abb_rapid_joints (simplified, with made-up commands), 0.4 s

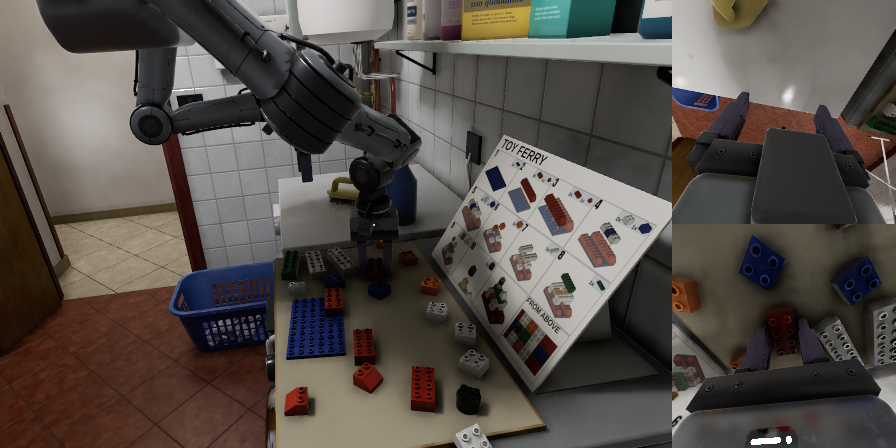R joints 43 25 -80 79 -67 -38 56, 391 -120 28, 0 0 -100, -97 24 0, 39. L joints -24 0 2 124 2 -100 -4, 294 260 137, 0 0 -100, 0 -100 0, 94. Torso joints 643. Base. Camera 205 -878 474, 13 91 -40, 98 -17 -7
T_ROB_R: MoveAbsJ [42.7,25.3,-79.9,79.5,-66.9,-38.0,55.8], v10, fine, tool0;
T_ROB_R: g_MoveTo 39.4;
T_ROB_L: MoveAbsJ [-23.6,-0.4,1.9,123.8,2.4,-100.1,-4.2], v10, fine, tool0;
T_ROB_L: g_MoveTo 94.0;
Set_torso [643.3];
Set_base [0.0,0.0,0.0];

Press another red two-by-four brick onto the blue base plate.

T_ROB_R: MoveAbsJ [42.9,25.7,-79.6,80.4,-67.8,-38.1,56.6], v10, fine, tool0;
T_ROB_R: g_MoveTo 0.3;
Set_base [0.0,0.1,0.0];
